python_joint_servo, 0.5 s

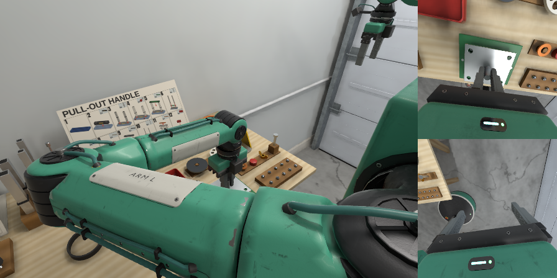R joints 25 110 -19 108 110 -92 10, 401 -582 342, 0 0 -100, 0 -100 0, 110. L joints 80 27 -99 113 76 -81 86, 462 47 71, -1 0 -100, -4 -100 0, 16. Torso joints 608. Base. Camera 103 403 598, 64 -51 -58, -64 -77 -2
right.servo_j([0.445, 1.922, -0.333, 1.879, 1.914, -1.600, 0.179])
right.gripper.move(0.110)
left.servo_j([1.394, 0.468, -1.725, 1.979, 1.335, -1.421, 1.502])
left.gripper.move(0.016)
torso.move(0.608)
base.move(0.000, 0.000, 0.000)

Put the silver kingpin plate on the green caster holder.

right.servo_j([0.446, 1.923, -0.335, 1.880, 1.914, -1.599, 0.179])
left.servo_j([1.378, 0.465, -1.733, 1.969, 1.317, -1.411, 1.500])
left.gripper.move(0.000)
